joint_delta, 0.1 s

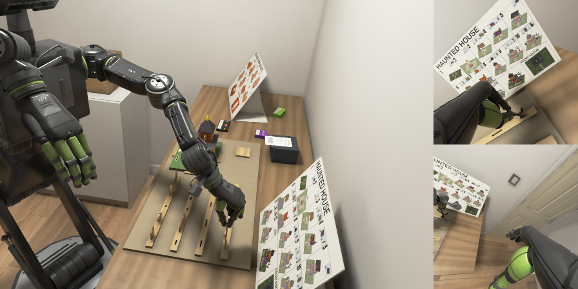R joints 102 46 -65 95 -107 97 -135, 534 -229 428, 0 0 -100, 100 0 0, 96, tips 15 -12 123, 21 106 124, 4 106 125, -13 107 122, -28 104 102. L joints 87 4 -112 40 68 -59 75, 707 110 116, 0 0 -100, -90 -43 0, 0, tips 15 -36 125, 17 -51 125, 7 -44 72, -9 -40 63, -21 -39 57. Torso joints 453. Base. Camera 1039 -524 806, -45 73 -52, 83 56 7

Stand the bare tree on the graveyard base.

R500500500500500500500500 L514507507516502486499500t500493498i500502499m500500497r499499498l500499498 B500500500
